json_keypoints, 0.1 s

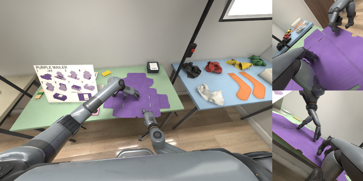R 381 -89 4, 44 8 -90, 90 3 44, 23, tips 17 19 108, 26 74 109, 6 44 75, -13 40 67. L 546 10 17, 2 -3 -100, 3 100 -2, 96, tips 17 13 122, 29 -106 123, 6 -107 125, -18 -107 121. Base. Head -4 52. Camera 119 -3 662, 62 -5 -79, -7 -100 0
{"right": {"points": [328.5, -98.2, 111.8, 361.7, -89.5, -5.2, 400.2, -88.2, 13.8], "thumb": [17.4, 19.2, 107.8], "index": [26.4, 73.6, 109.0], "middle": [5.6, 43.7, 74.7], "ring": [-13.1, 40.3, 66.9]}, "left": {"points": [543.6, 12.7, 136.7, 547.2, 67.6, 15.3, 543.9, -48.3, 18.2], "thumb": [16.9, 12.9, 121.9], "index": [29.1, -106.0, 123.5], "middle": [5.6, -106.8, 124.6], "ring": [-18.0, -107.0, 121.0]}, "base": [0.0, 0.0, 0.000], "head": [-0.072, 0.908]}

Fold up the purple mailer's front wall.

{"right": {"points": [341.9, -100.4, 112.0, 374.4, -91.3, -5.2, 413.2, -90.1, 13.6], "thumb": [17.4, 19.0, 108.1], "index": [26.6, 74.0, 108.9], "middle": [5.6, 43.0, 74.9], "ring": [-13.1, 40.3, 67.4]}, "left": {"points": [545.6, 5.5, 118.3, 546.3, 67.5, 0.3, 544.0, -48.4, -3.7], "thumb": [16.9, 12.7, 121.9], "middle": [5.6, -113.8, 124.8]}}
